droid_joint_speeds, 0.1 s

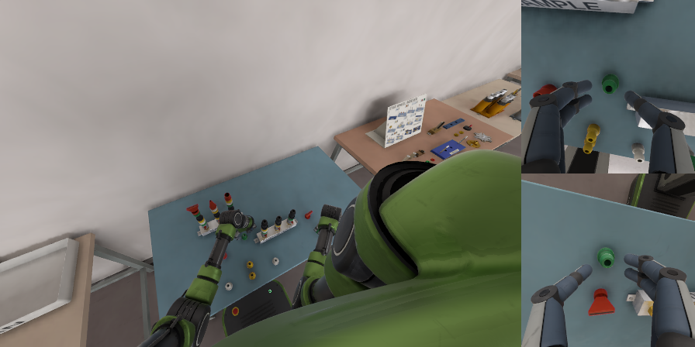R joints 52 -15 100 -14 -55 -153, 264 -480 861, -3 13 -99, -27 95 13, 45, tips 0 -32 145, 12 31 146, -12 31 146. L joints -39 8 75 28 -65 121, 416 -89 861, 0 13 -99, 1 -99 -13, 46, tips 0 32 145, 12 -31 146, -12 -30 146. Torso joints 790. Base. Camera 99 -34 1788, 55 -26 -79, -43 -90 0

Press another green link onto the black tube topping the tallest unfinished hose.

[0.00, 0.00, 0.00, 0.00, 0.00, 0.00, 0.64, 0.000, 0.000, 0.000, 0.000, 0.000, 0.000, 0.000, 0.000, 0.000, 0.00, -0.01, 0.00, 0.00, 0.01, 0.00, 0.64, 0.000, 0.000, 0.000, 0.000, 0.000, 0.000, 0.000, 0.000, 0.000, 0.000, 0.000, 0.000, 0.00]
